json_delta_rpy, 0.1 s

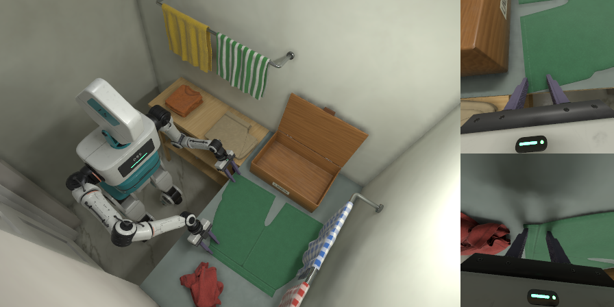R 622 -41 820, 58 3 -82, -5 100 0, 49. L 475 359 819, 58 4 -82, 5 -100 -1, 49. Base. Camera 823 -282 2303, -27 43 -86, 80 60 5

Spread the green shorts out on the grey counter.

{"right": {"position": {"x": 0.0, "y": 0.0, "z": -1.1}}, "left": {"position": {"x": 0.1, "y": 0.0, "z": -1.2}}}
